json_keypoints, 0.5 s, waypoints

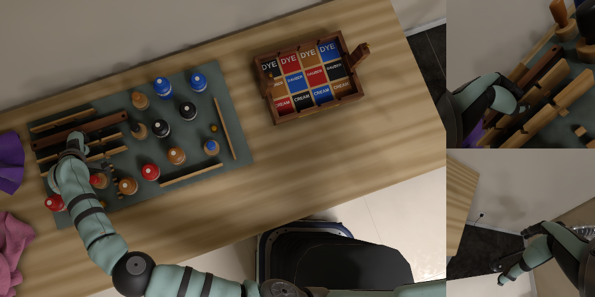R 418 -404 1053, 0 0 -100, 96 -30 0, 81, tips 13 -10 103, 18 89 104, 3 90 105. L 460 735 840, 1 0 -100, -94 -34 -1, 3, tips 13 -31 104, 18 -46 106, 3 -47 105. Base. Camera 315 356 1978, 12 0 -99, 1 -100 0
{"right": {"points": [418.7, -403.8, 1172.5, 370.4, -388.8, 1052.7, 466.5, -418.5, 1052.4], "thumb": [12.6, -10.3, 103.3], "index": [17.8, 89.0, 104.3], "middle": [3.4, 89.6, 105.3]}, "left": {"points": [458.7, 734.7, 960.3, 448.9, 730.7, 840.2, 470.5, 738.4, 840.4], "thumb": [12.6, -30.9, 104.5], "index": [17.9, -46.0, 105.5], "middle": [3.5, -46.8, 105.0]}, "base": [0.0, 0.0, 0.000]}

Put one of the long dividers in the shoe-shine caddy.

{"right": {"points": [418.8, -403.9, 1172.5, 370.5, -388.9, 1052.6, 466.6, -418.6, 1052.4]}, "left": {"points": [458.6, 734.3, 986.0, 450.1, 730.8, 866.0, 469.0, 737.6, 866.1], "thumb": [13.4, -41.9, 100.8], "index": [17.0, -39.5, 102.6], "middle": [3.3, -42.8, 103.8]}, "base": [0.2, 0.0, 0.000]}
